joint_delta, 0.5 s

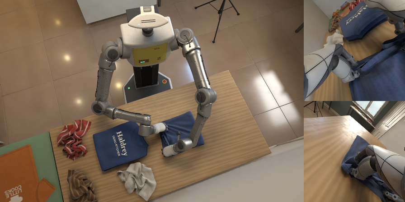R joints 39 31 -52 104 74 -66 -38, 530 -7 823, 0 7 -100, -14 99 7, 8, tips 18 45 132, 24 71 134, 7 69 135, -11 66 131. L joints 82 23 -126 52 -4 33 89, 702 8 820, 0 6 -100, -13 99 6, 5, tips 15 -32 134, 25 -52 134, 7 -53 136, -11 -52 132. Torso joints 771. Base. Camera 864 -143 2459, -32 7 -94, 20 98 0

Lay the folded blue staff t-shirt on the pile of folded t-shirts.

R523510507539502470549492t503525488i498485496m499489496r500496499 L535538509560490494515495t504464486i494518492m498512494r500500500 B500500500
